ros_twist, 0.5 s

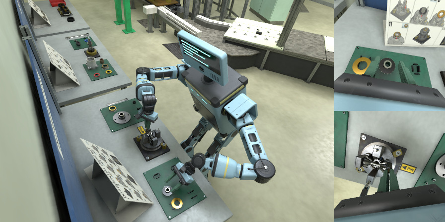R 502 -45 129, 7 4 -100, 52 -86 0, 5. L 562 334 65, 77 -4 -64, -6 -100 -1, 51. Base. Camera 900 770 1134, -40 -60 -69, -86 51 5

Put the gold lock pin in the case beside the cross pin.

right_twist: {linear: {x: 0.001, y: -0.001, z: -0.019}, angular: {x: 0.00, y: 0.00, z: 0.00}}
right_gripper: {position: 0.000}
left_twist: {linear: {x: 0.000, y: 0.000, z: 0.000}, angular: {x: 0.00, y: 0.00, z: 0.00}}
left_gripper: {position: 0.051}
cmd_vel: {linear: {x: 0.000, y: 0.000}, angular: {z: 0.000}}
